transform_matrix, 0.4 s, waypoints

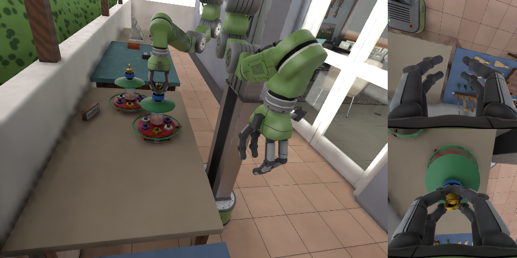R 344 132 231, 0 1 -100, -100 8 0, 0, tips 19 -6 146, 18 5 146, -18 7 146, -18 -4 146. L 135 655 284, 0 0 -100, -21 98 0, 36, tips 18 26 147, 18 -26 147, -18 -26 147, -18 26 147. Base. Camera 404 1004 611, -23 -81 -54, -97 19 13
right matrix: -0.077 -0.997 0.001 0.344 -0.997 0.077 0.006 0.132 -0.006 0.000 -1.000 0.231; gripper: 0.000; thumb: 0.019 -0.006 0.146; index: 0.018 0.005 0.146; middle: -0.018 0.007 0.146; ring: -0.018 -0.004 0.146
left matrix: -0.978 -0.207 0.004 0.135 -0.207 0.978 0.001 0.655 -0.004 0.000 -1.000 0.284; gripper: 0.036; thumb: 0.018 0.026 0.147; index: 0.018 -0.026 0.147; middle: -0.018 -0.026 0.147; ring: -0.018 0.026 0.147
base: 0.000 0.000 0.000

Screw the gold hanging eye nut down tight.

right matrix: -0.810 -0.587 0.004 0.344 -0.587 0.810 0.002 0.132 -0.004 -0.001 -1.000 0.232; gripper: 0.001; thumb: 0.018 0.005 0.140; index: 0.018 -0.013 0.136; middle: -0.018 -0.011 0.136; ring: -0.018 0.014 0.136
left matrix: -0.978 -0.207 0.004 0.135 -0.207 0.978 0.001 0.655 -0.004 0.000 -1.000 0.283
